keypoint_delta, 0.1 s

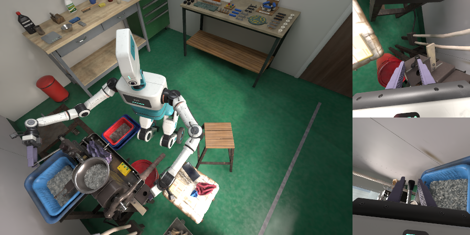R -908 868 238, 28 24 -93, -41 90 10, 40. L -233 1118 93, -46 85 -25, -61 -51 -60, 40. Base. Camera 1175, -6 85 52, 100 7 0

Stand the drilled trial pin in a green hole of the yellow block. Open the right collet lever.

R495493522 L511480504491497506498500495 B500500500
